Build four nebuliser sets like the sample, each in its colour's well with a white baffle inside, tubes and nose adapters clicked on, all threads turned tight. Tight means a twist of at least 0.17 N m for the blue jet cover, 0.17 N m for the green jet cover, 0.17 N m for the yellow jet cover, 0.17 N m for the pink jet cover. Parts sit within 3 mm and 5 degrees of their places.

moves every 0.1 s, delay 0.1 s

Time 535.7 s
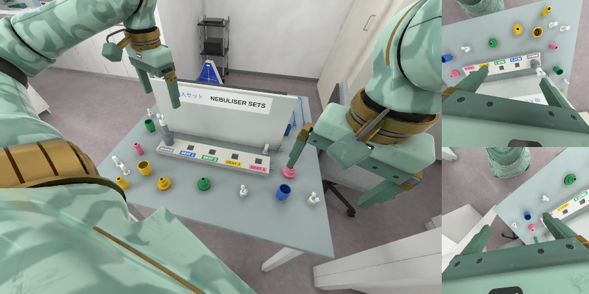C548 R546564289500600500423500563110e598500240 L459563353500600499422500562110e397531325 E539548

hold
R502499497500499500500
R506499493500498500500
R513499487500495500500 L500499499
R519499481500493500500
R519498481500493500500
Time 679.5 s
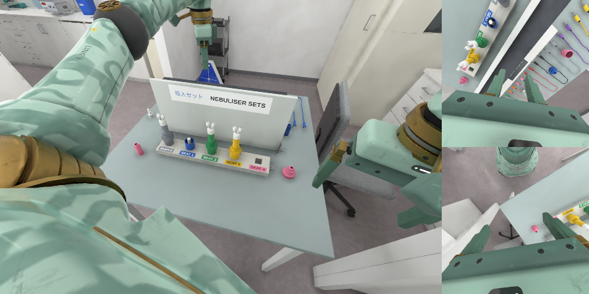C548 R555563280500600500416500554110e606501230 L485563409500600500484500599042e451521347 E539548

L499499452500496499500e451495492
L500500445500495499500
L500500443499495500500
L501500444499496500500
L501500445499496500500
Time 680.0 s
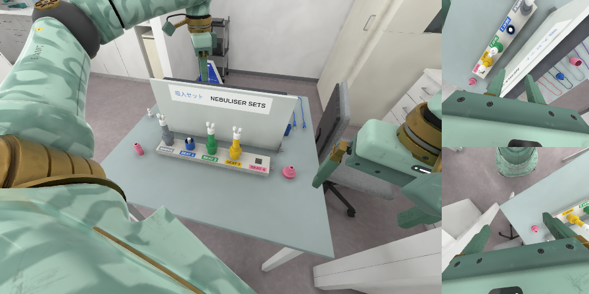C548 R555563280500600500416500554110e606501230 L486563386500600501477499597042e428520343 E539548

L500500444498495500500
L500500443498495500500
L500500444499495500500
L501499444499496500500
L501500444499496500500
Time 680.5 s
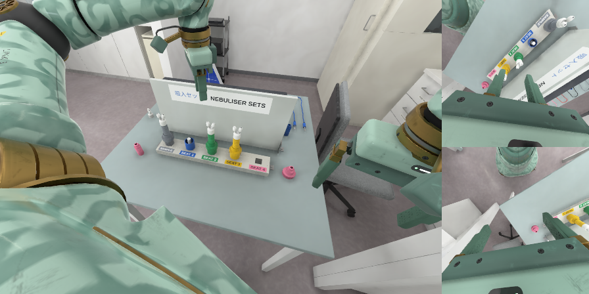C548 R555563280500600500416500554110e606501230 L486563357500600501470499595042e417520338 E539548

L501500447499496500500
L500500457499496500500
L500500470
L500500484498499500500
hold
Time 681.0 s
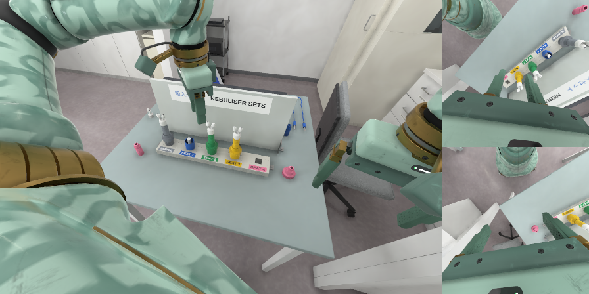C548 R555563280500600500416500554110e606501231 L486564334500600501464499593042e414518336 E539548

hold
hold
hold
B499501500
B498503499
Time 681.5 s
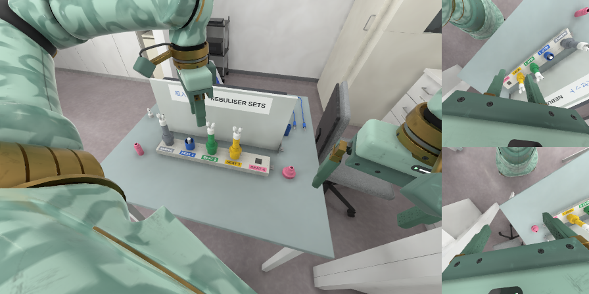C548 R555563280500600500416500554110e606501230 L486563333500600500463500593042e414518336 E539548

B496506499
B495508499
B493511499
B492513498
B490515497
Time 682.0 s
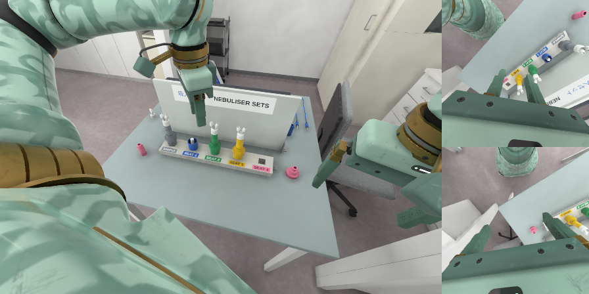C548 R555563280500600500416500554110e607501230 L486563333500600500463500593042e415518336 E539548

B489517497
B487520497
B485522497
B484524496
B483526496
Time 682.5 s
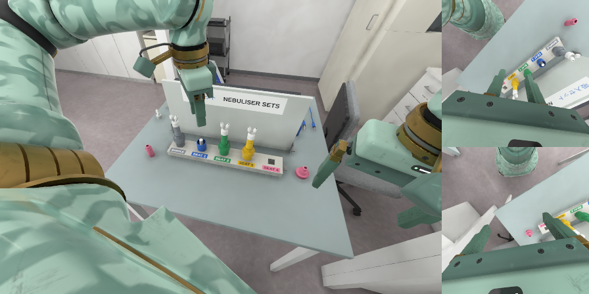C548 R555563280500600500416500554110e607501230 L486563333500600500463500593042e415518336 E539548

B482528496
B481530495
B480531495
B478533495
B477535495
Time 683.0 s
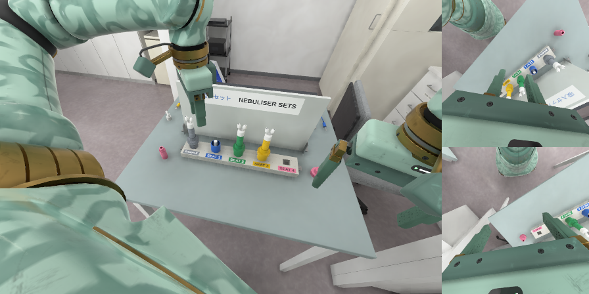C548 R555563280500600500416500554110e608501230 L486563333500600500463500593042e416518336 E539548

B476536494
B476537494
B475539494
B474540494
B474541494
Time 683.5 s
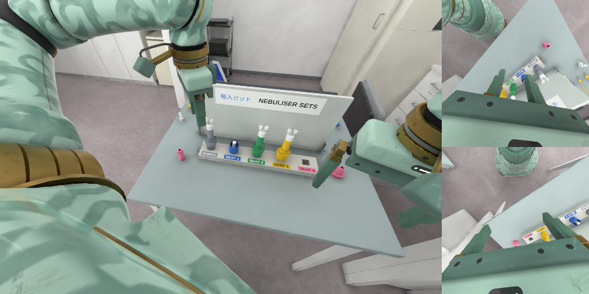C548 R555564280500600500416500554110e608501231 L486563333500600500463500593042e416518336 E539548

B473542493
B473542493
B472543493
B472543494
B471544493
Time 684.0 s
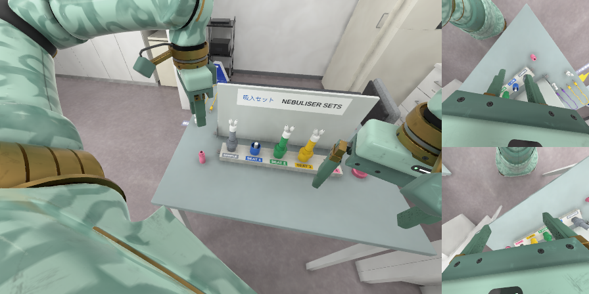C548 R555563280500600500416500554110e608501231 L486563333500600500463500593042e416518335 E539548

B471544493
B472544493
B472543493
B472543493
B472543493
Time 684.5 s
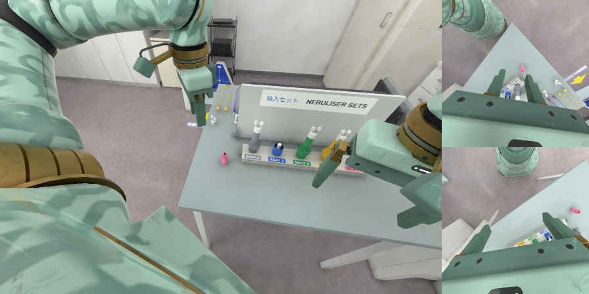C548 R555563280500600500416500554110e609501230 L486563333500600500463500593042e417518335 E539548

B472543494
B473542494
B473541494
B474540494
B474539494
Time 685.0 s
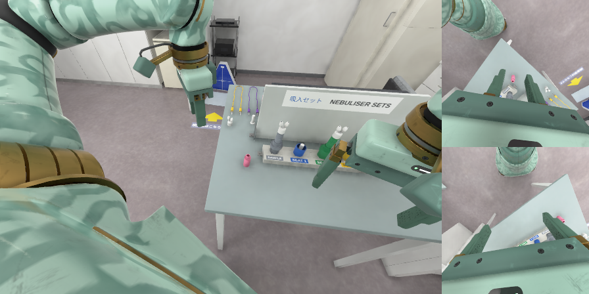C548 R555563280500600500416500554110e608501230 L486563333500600500463500593042e416518335 E539548

B475538494
B476537494
B477536494
B478534494
B479532495
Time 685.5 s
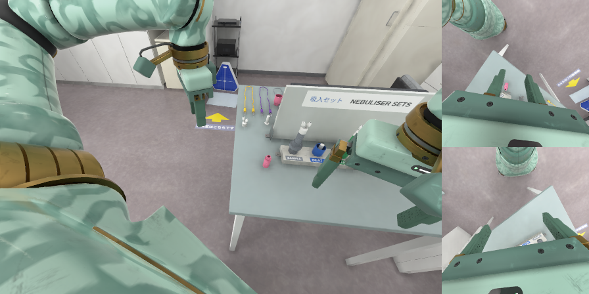C548 R555563280500600500416500554110e608501230 L486563333500600500463500593042e416518335 E539548

B481530496
B482529496
B483527496
B483525496
B485523496
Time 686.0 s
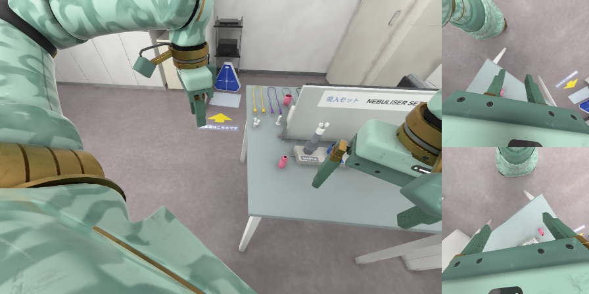C548 R555563280500600500416500554110e608501230 L486564333501600500463500593042e416518335 E539548

B486521496
B488518497
B489516498
B491514498
B493512498
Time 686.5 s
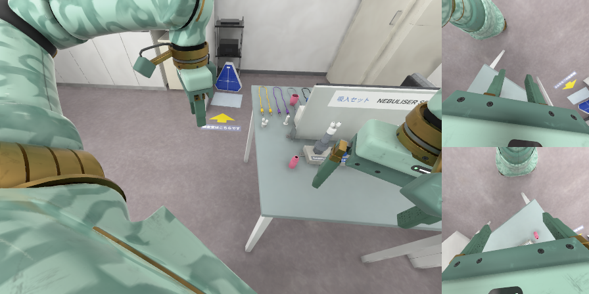C548 R555563280500600500416500554110e607501230 L486563333500600500463500593042e415518336 E539548

B494509499
B496506499
B497504499
hold
B501505499
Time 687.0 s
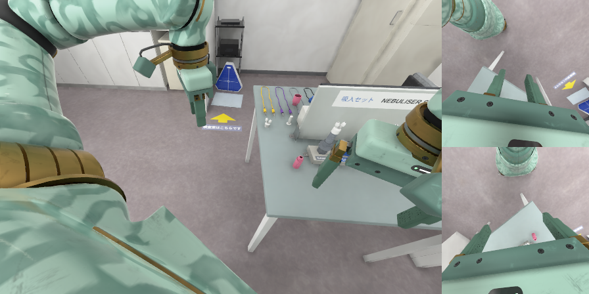C548 R555563280500600500416500554110e606501231 L486563333500600500463500593042e414518336 E539548

B505511499
B509521497
B512530496
B515538494
B518545493
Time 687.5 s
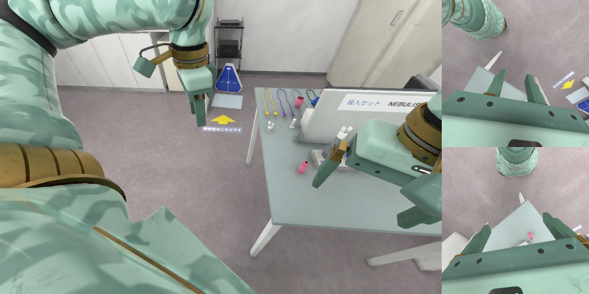C548 R555563280500600500416500554110e607501229 L486563333500600500463500593042e415518334 E539548

B521552492
B524558491
B526562491
B526565490
B527566490
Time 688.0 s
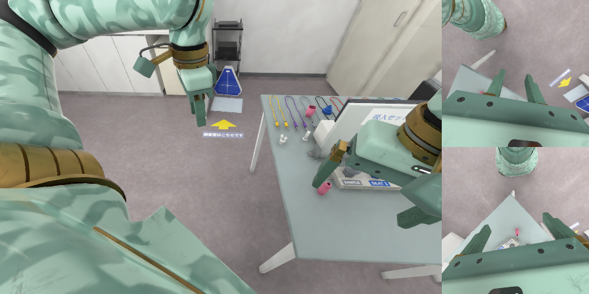C548 R555563280500600500416500554110e608501227 L486563333500600500463500593042e416518332 E539548

B527567490
B527566490
B526564490
B525560491
B522554492
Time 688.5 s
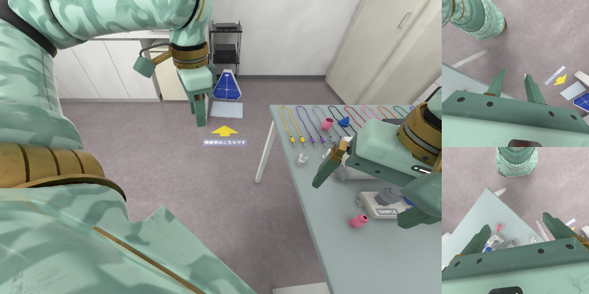C548 R555563280500600500416500554110e608501227 L486564333501600500463500593042e416518332 E539548

B520549492
B517542493
B514534495
B510525497
B507517498
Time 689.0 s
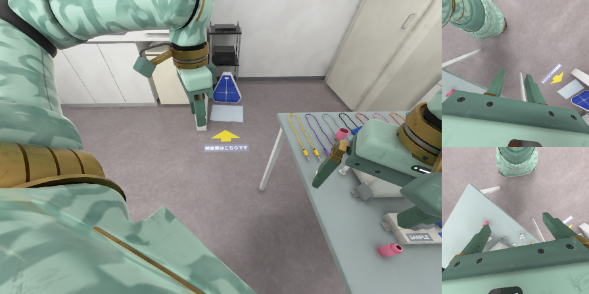C548 R555563280500600500416500554110e607501229 L486564333501600500463501593042e415518334 E539548

hold
B502502499
B502500499
B504501499
B506502500
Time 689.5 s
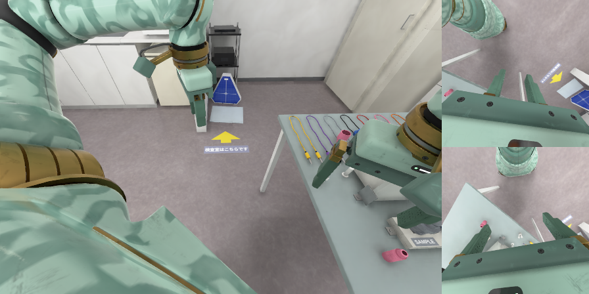C548 R555563280500600500416500554110e606501231 L486563333500600500463500593042e414518336 E539548

B509503499
B511503498
B513503498
B514504498
B516505498
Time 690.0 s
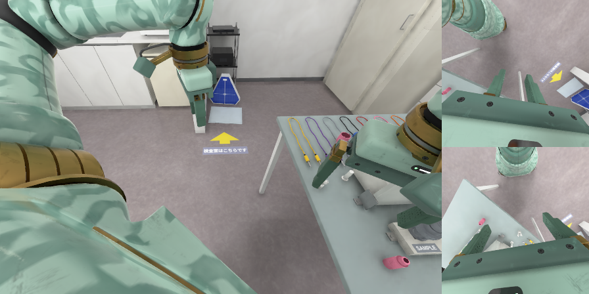C548 R555563280500600500416500554110e605501230 L486563333500600500463500593042e414518335 E539548

B518505498
B520505498
B521506497
B523506496
B524506496
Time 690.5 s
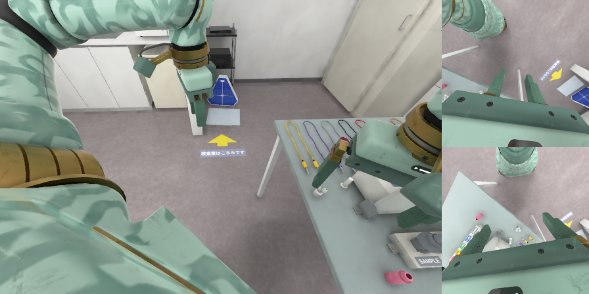C548 R555563280500600500416500554110e605501230 L486563333500600500463500593042e413518335 E539548

B525507497
B526507497
B528507496
B529508496
B530509496
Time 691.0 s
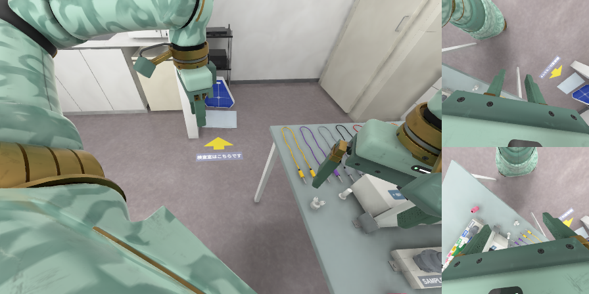C548 R555563280500600500416500554110e605501229 L486563333501600500463500593042e413518334 E539548

B530508496
B531508496
B532508496
B532509495
B532509495
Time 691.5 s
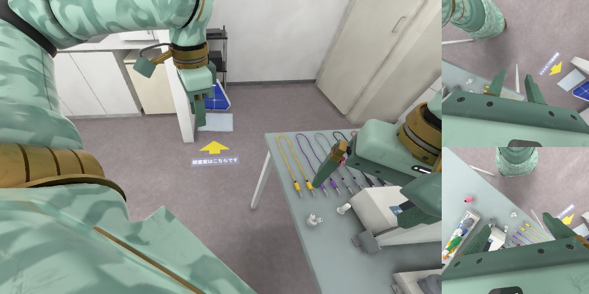C548 R555563280500600500416500554110e605501229 L486563333500600500463500593042e413518334 E539548

B532509495
B533509496
B532508496
B532508496
B531508495
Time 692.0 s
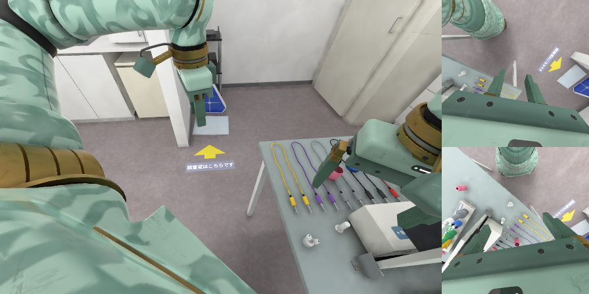C548 R555563280500600500416500554110e605501229 L486564333500600500463500593042e413518334 E539548

B531509495
B531509496
B530508496
B529508496
B528507496
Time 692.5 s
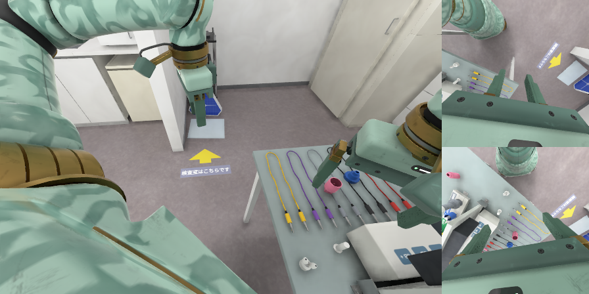C548 R555563280500600500416500554110e605501229 L486564333500600500463500593042e413518334 E539548

B527507497
B525507497
B524507496
B523506496
B522506497
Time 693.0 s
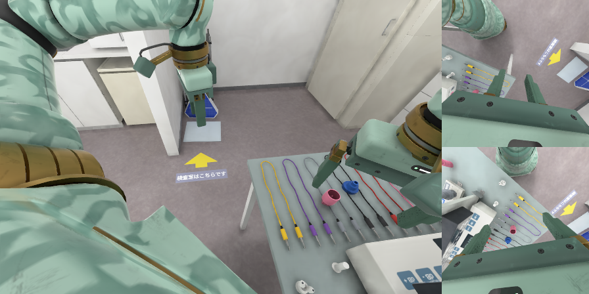C548 R555563280500600500416500554110e605501229 L486563333500600500463500593042e414518334 E539548

B520505498
B518505498
B516504498
B514504498
B512503498
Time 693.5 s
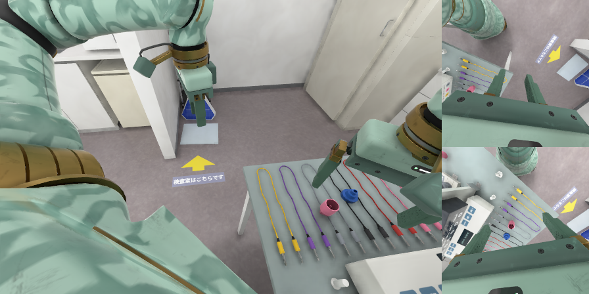C548 R555563280500600500416500554110e606501230 L486563333500600500463500593042e414518335 E539548

B511503498
B509503499
B507502499
B505501499
hold
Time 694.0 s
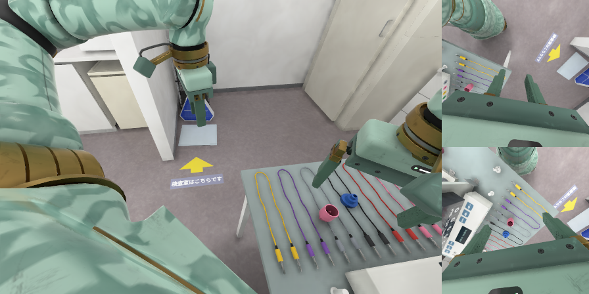C548 R555563280500600500416500554110e606501230 L486564333500600500463500593042e414518335 E539548

hold
hold
hold
hold
hold
E496500
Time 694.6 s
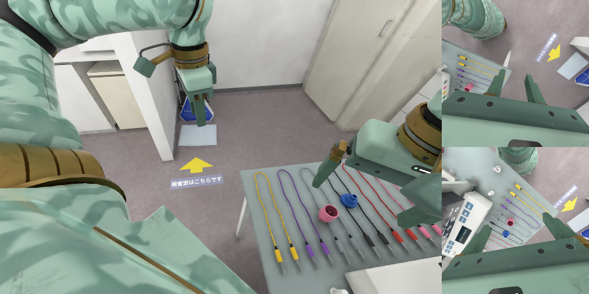C548 R555563280500600500416500554110e606501230 L486563333500600500463500593042e414518336 E539548

E480500
E452501
E419502
E388503
E363503
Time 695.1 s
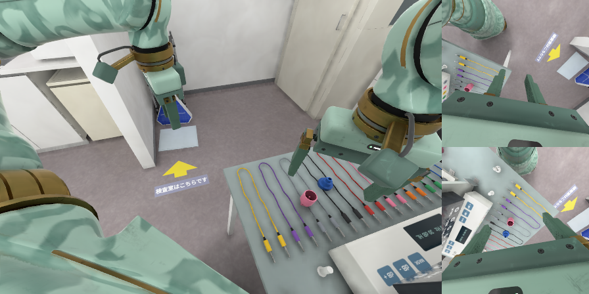C548 R544563291500600500406500535110e604501253 L465563328500600500445500583042e395518316 E527548

E345504
E337504
E338504
E350503
E371503
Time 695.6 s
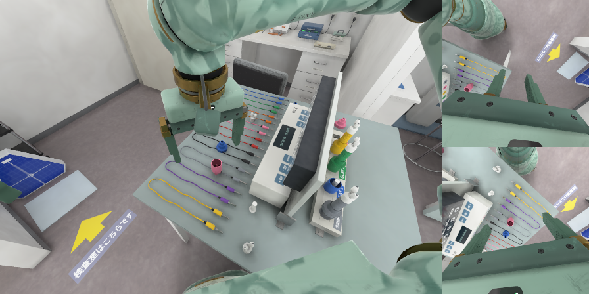C549 R488563305500600500410500457110e557501322 L407563274500600500402500518042e367518215 E481549

E399502
E434502
hold
hold
hold
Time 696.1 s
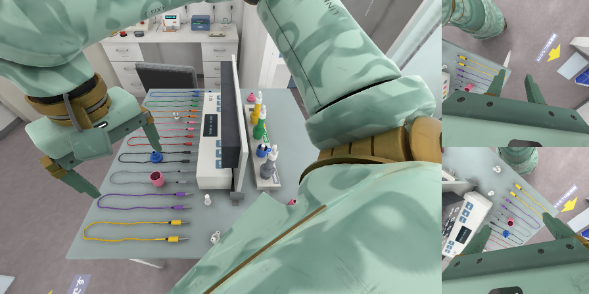C550 R458563293500600500437500423110e514501338 L398563231500600500403500475042e387517160 E456550

hold
hold
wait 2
Re502490495
Re505477488
Re508468482
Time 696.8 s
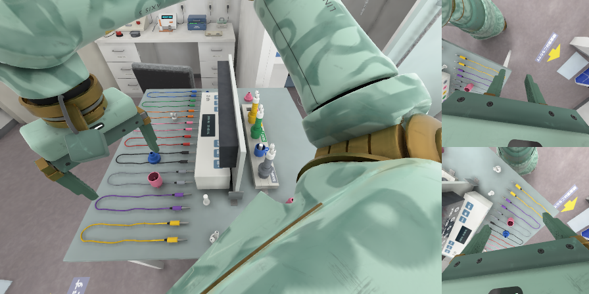C550 R458563293500600500437500422110e513499338 L398563230500600500403500474042e387517159 E455550

Re507466477
Re507466474
R500500500e506468472
Re504471470
Re503480478
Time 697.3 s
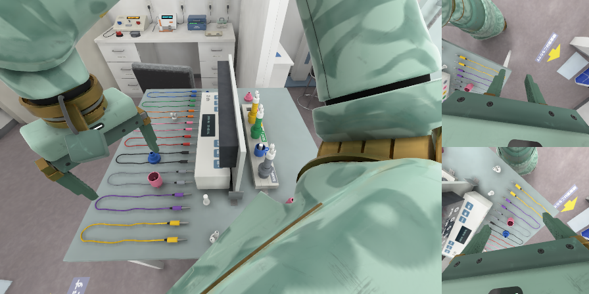C550 R458563293500600500437500422110e517483326 L398563230500600500403500474042e387517159 E455550

R500499500
hold
hold
hold
R498505506500498500500e497509510
